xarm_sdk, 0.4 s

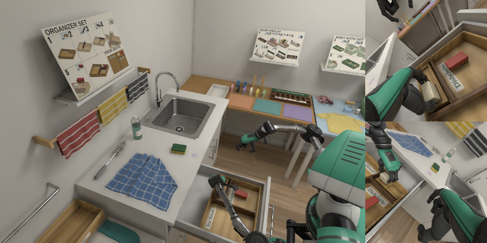R 505 -281 226, 0 1 -100, 98 19 0, 39, tips 15 9 116, 15 84 117, 6 43 74, -10 40 66, -22 39 59. L 586 -53 77, -1 1 -100, -1 100 1, 46, tips 15 -16 125, 24 -76 125, 6 -76 126, -10 -43 56, -22 -42 51. Base. Camera 486 764 1164, 31 -74 -59, -92 -40 1
right.set_servo_cartesian([505.0, -281.2, 226.3, 179.9, -0.7, 100.8])
right.set_gripper_position(349)
right.move_thumb(14.9, 9.4, 115.7)
right.move_index(15.4, 84.2, 116.7)
right.move_middle(6.3, 43.5, 73.8)
right.move_ring(-9.7, 40.3, 66.1)
right.move_little(-21.7, 38.9, 59.1)
left.set_servo_cartesian([585.8, -52.8, 77.0, 179.4, -0.3, -179.3])
left.set_gripper_position(403)
left.move_thumb(14.8, -15.6, 124.6)
left.move_index(23.8, -76.0, 125.2)
left.move_middle(6.3, -76.3, 125.7)
left.move_ring(-10.5, -42.5, 56.1)
left.move_little(-22.1, -42.2, 50.6)
base.move(0.0, 0.0, 0.0)

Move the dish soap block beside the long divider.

right.set_servo_cartesian([504.9, -281.2, 226.4, 179.9, -0.7, 100.8])
right.set_gripper_position(354)
right.move_thumb(15.6, 8.7, 115.8)
right.move_index(15.7, 83.3, 116.3)
right.move_middle(6.3, 43.8, 73.1)
right.move_ring(-9.8, 40.2, 65.5)
right.move_little(-21.5, 38.9, 59.1)
left.set_servo_cartesian([586.3, -53.0, 70.7, 179.4, -0.3, -178.8])
left.set_gripper_position(275)
left.move_thumb(15.3, -28.0, 123.2)
left.move_index(22.8, -69.9, 124.5)
left.move_middle(6.1, -70.2, 124.4)
left.move_ring(-10.2, -42.4, 56.3)
left.move_little(-21.7, -42.2, 50.5)
base.move(-0.1, 0.0, 0.0)
